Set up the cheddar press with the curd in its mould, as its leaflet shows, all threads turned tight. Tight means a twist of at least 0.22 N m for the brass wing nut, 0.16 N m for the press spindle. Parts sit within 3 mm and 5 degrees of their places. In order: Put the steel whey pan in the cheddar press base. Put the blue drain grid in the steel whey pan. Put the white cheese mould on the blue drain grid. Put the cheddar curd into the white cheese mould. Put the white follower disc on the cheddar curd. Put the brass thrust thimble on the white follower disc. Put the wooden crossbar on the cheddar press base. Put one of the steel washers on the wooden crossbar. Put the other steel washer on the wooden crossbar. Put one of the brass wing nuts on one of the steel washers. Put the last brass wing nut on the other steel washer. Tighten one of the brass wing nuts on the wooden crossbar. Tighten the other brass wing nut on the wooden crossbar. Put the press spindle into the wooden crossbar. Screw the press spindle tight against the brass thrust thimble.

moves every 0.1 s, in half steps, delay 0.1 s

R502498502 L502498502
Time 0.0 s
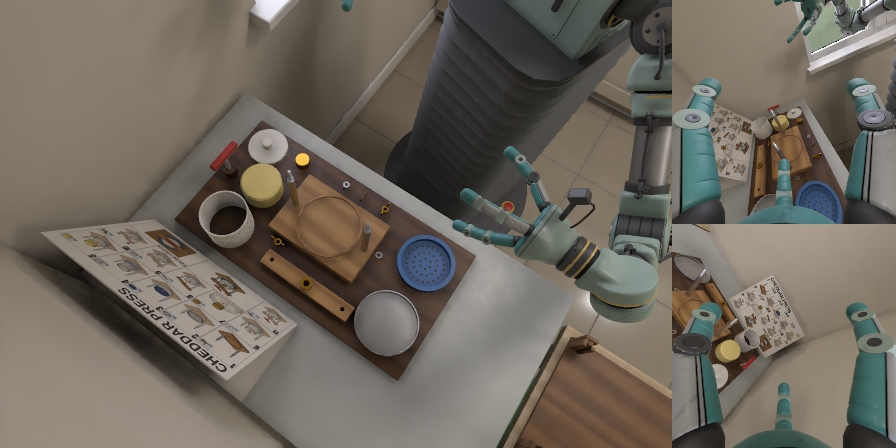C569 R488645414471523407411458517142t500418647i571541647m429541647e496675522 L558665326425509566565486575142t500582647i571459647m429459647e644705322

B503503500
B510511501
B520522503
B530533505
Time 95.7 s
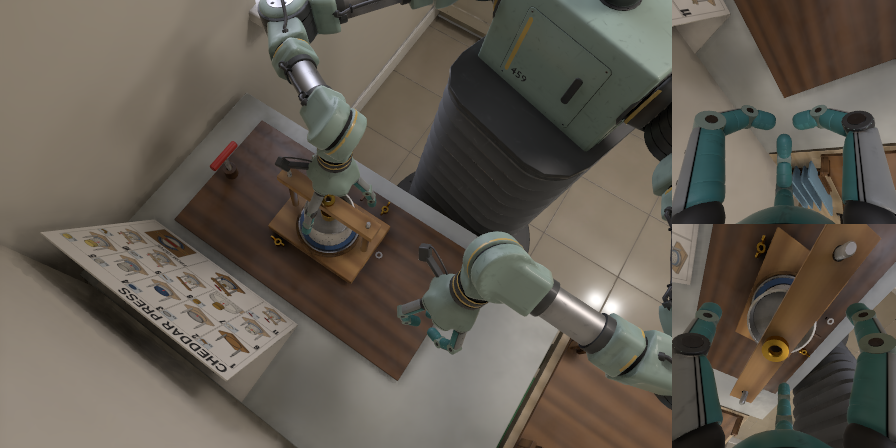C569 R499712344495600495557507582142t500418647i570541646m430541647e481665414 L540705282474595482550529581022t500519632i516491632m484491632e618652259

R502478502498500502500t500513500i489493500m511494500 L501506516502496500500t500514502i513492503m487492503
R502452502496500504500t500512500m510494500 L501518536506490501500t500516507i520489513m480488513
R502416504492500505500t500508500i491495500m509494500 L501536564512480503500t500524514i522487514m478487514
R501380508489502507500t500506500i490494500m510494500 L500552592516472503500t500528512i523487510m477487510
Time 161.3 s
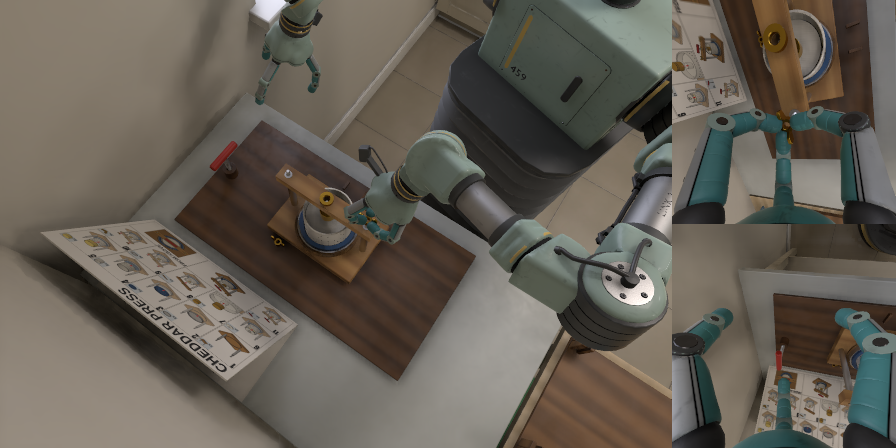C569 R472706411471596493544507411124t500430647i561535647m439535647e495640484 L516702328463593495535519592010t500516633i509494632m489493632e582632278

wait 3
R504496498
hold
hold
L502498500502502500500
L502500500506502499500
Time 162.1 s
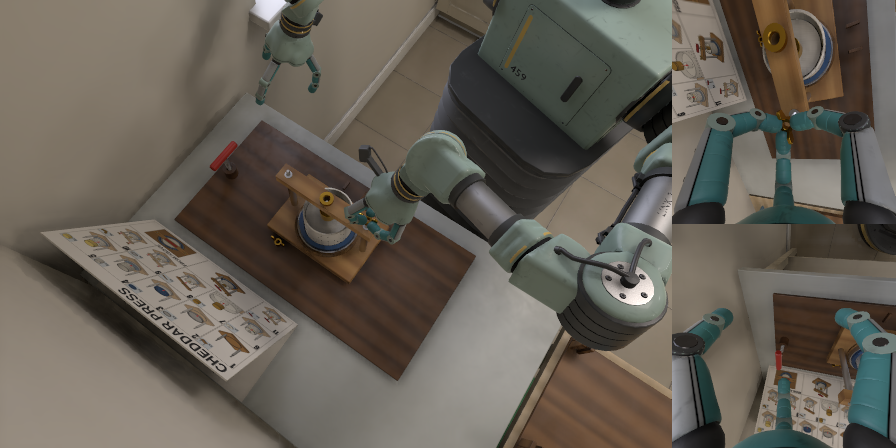C569 R472706410471596493544507411124t500430647i561535647m439535647e495640484 L516702328463593495535519592010t500516633i509494632m489493632e582632278

L502502498510502499500i496503498m506507494
L502504498512502499500
L502504498512502501500
L502504500508502501500
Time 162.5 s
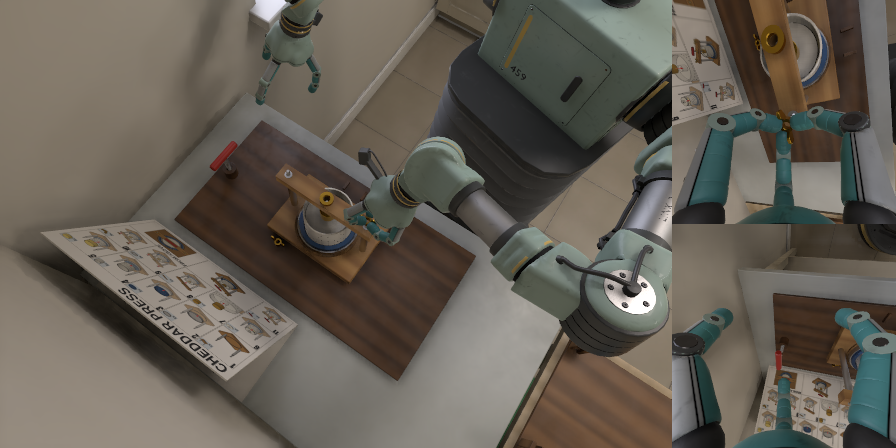C569 R472706410471596493544507411124t500430647i561535647m439535647e495640484 L516703328464593501536513592010t500516633i509494633m489493632e583634276

L504506500
L504508500t500495497i499502499m504505496
L504510500
L504512500
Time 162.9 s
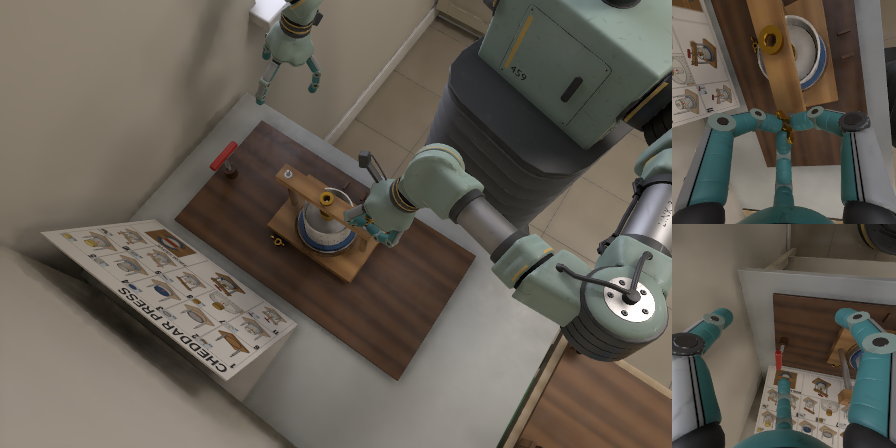C569 R472706410471596493544507411124t500430647i561535647m439535647e495640484 L515705328464593504537511592010t500516633i509494633m489493632e584637275

L504512500
L504512500
L502510500
hold
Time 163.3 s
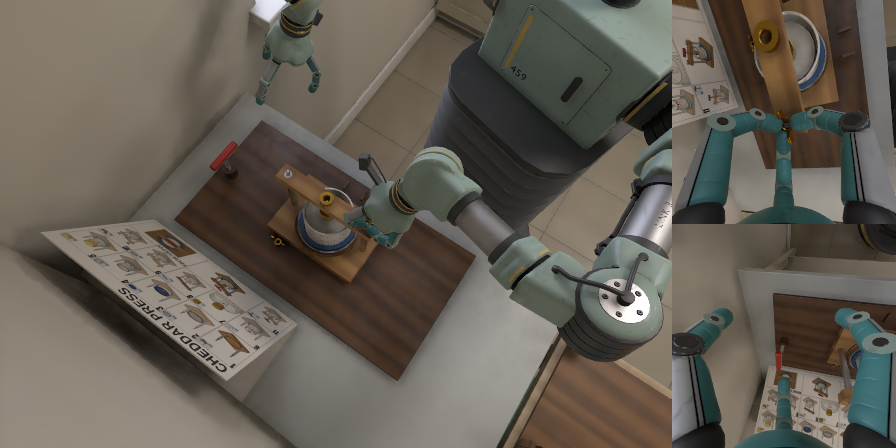C569 R472706410471596493544507411124t500430647i561535647m439535647e495640484 L516707329464593504537511592010t500516633i509494633m489493632e584638275

hold
L502500500i498502499m503505497
Lt500499499i499501499m501502499
Lt500501500i501500500m499500500
Lt500502500i502499500m498499500
Lt500504500i504498500m497498500
Lt500505500i505497500m496498500
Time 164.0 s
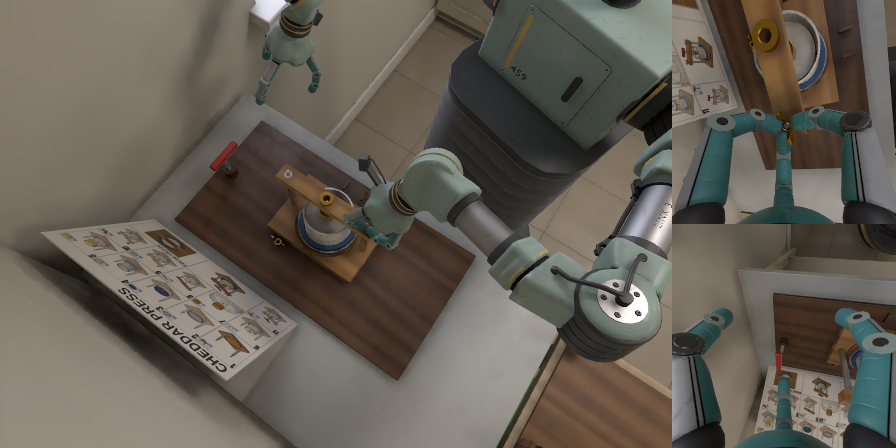C569 R472706410471596493544507411124t500430647i561535647m439535647e495640484 L516708328464593504537511592012t500517632i509494632m489493632e584639275

Lt500505500i508496500m494497500
Lt500501500m496498500
Lt500499500i504498500
hold
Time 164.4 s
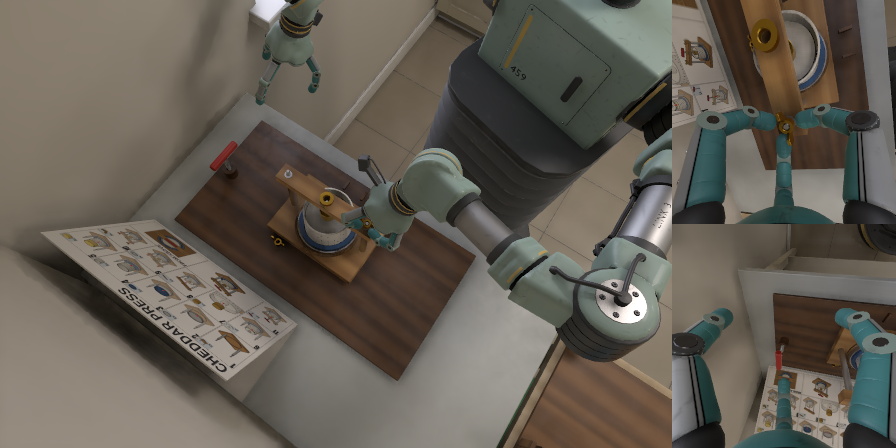C569 R472706411471596493544507411124t500430647i561535647m439535647e495640484 L516708329464593504537511592024t500522632i516490632m483490632e583639275

hold
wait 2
Re496518498
Re496528500
Re496532500
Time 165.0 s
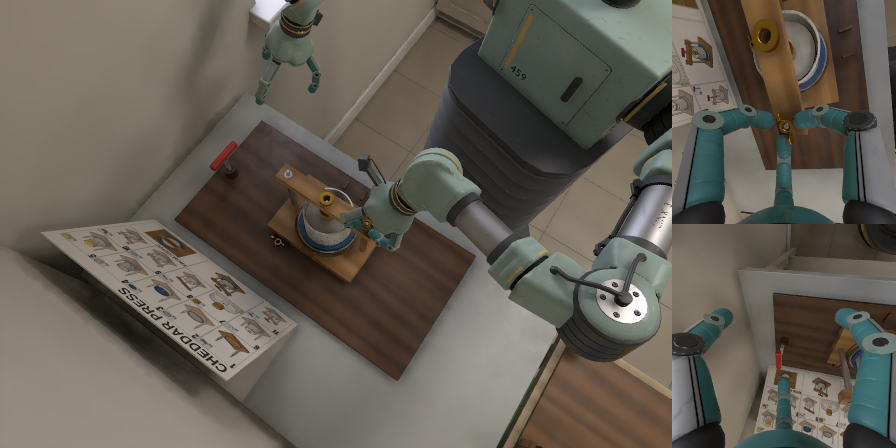C569 R472706410471596493544507411124t500430647i561535647m439535647e495641484 L516708329464593504537511592025t500521632i518489632m483490632e583639275

Re496528498
Re496526498
Re496526498
Re496526498
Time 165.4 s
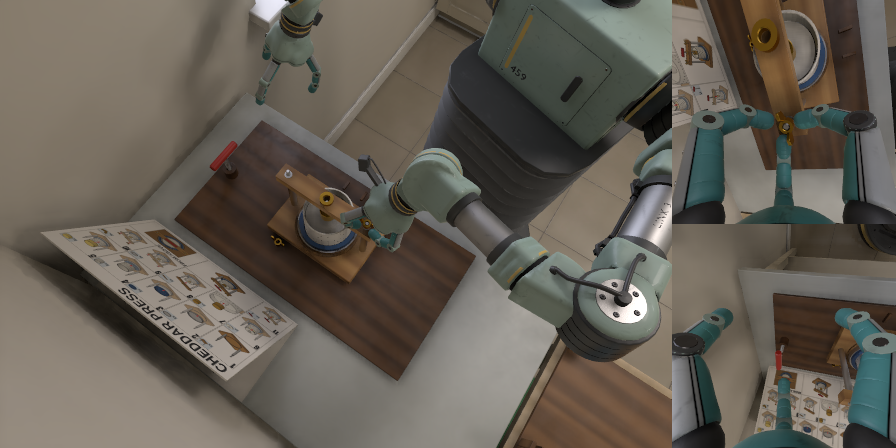C569 R472706410471596493544507411124t500430647i561535647m439535647e494646484 L516708329464593504537511592025t500521632i518489632m483490632e583639275

Re496528496 Le500504498
Re496528496 Le498506500
Re499526494
Re499526494
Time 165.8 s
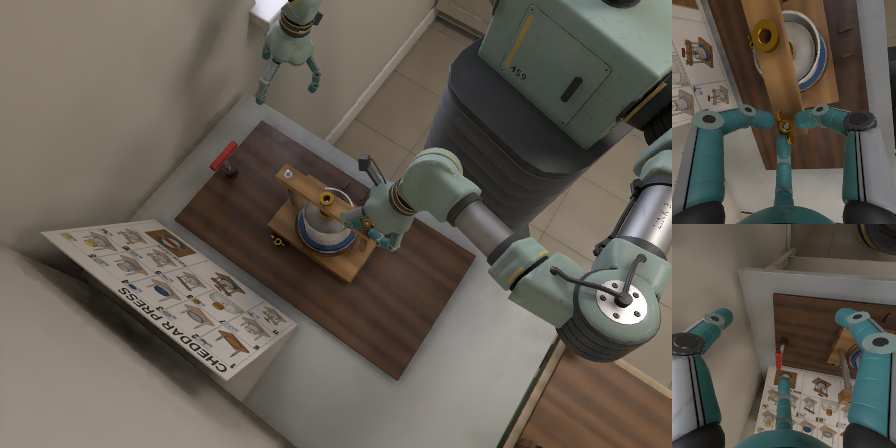C569 R472706410471596493544507411124t500430647i561535647m439535647e494651484 L515707329463593504537511592025t500521632i518489632m483490632e584639275

Re498530496
Re498530496
Re498530496
Re497530490
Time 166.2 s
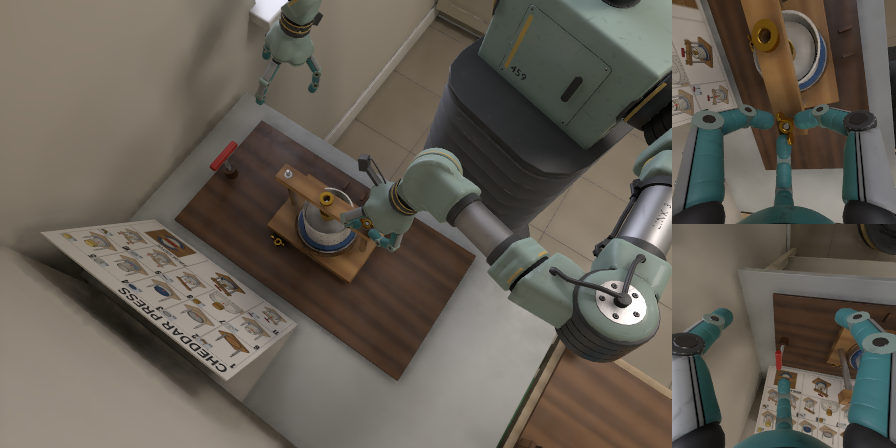C569 R472706411471596493544507411124t500430647i561535647m439535647e494656484 L516708329464593504537511592025t500521632i518489632m483490632e584639275

Re497534488
Re497534488
Re499538490
Re499540488
